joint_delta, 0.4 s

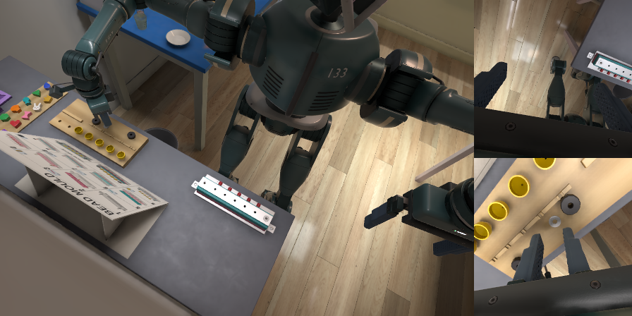R joints 106 110 -114 115 -99 84 46, 262 -512 61, 0 0 -100, -63 -77 0, 26. L joints 128 49 -98 98 118 -107 51, 416 242 359, 0 1 -100, 0 -100 -1, 110. Torso joints 363. Base. Camera 635 -37 773, -50 -6 -86, -34 93 13

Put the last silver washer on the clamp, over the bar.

R479486460473488438488500 B500500500
